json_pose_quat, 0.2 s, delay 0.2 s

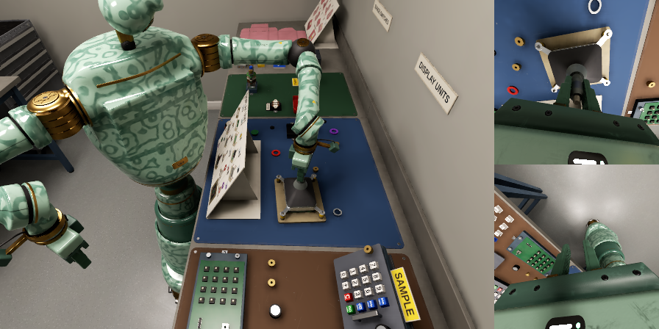R 340 -371 252, 0 0 -100, -95 -31 0, 25. L 464 270 138, 0 0 -100, 43 -90 0, 20. Base. Camera 841 -263 848, -55 44 -71, 67 74 -5
{"right": {"position": [0.340, -0.371, 0.252], "rotation": [0.000, 0.810, -0.587, 0.000], "gripper": 0.025}, "left": {"position": [0.464, 0.270, 0.138], "rotation": [0.000, 0.975, 0.223, 0.002], "gripper": 0.020}, "base": [0.000, 0.000, 0.000]}

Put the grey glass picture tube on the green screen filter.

{"right": {"position": [0.340, -0.372, 0.252], "rotation": [0.000, 0.810, -0.586, 0.001]}, "left": {"position": [0.464, 0.270, 0.137], "gripper": 0.000}}
